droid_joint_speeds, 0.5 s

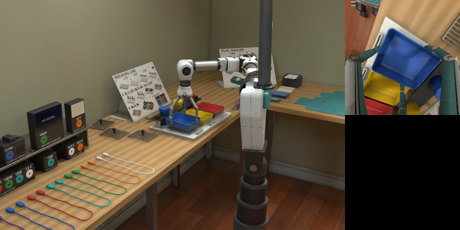R joints 93 80 -91 106 -90 89 -139, 441 -393 920, 0 0 -100, 96 -26 0, 143, tips 0 -76 201, 68 38 200, -69 39 200. Torso joints 331. Base. Camera -149 1747 1794, 27 -89 -35, -96 -30 0

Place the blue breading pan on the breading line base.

[0.00, 0.00, 0.00, 0.00, -0.01, 0.01, 0.00, 0.27, 0.002, -0.003, -0.001, -0.002, 0.002, 0.000, 0.000, 0.000, 0.000, 0.000, 0.000, 0.000, 0.000]
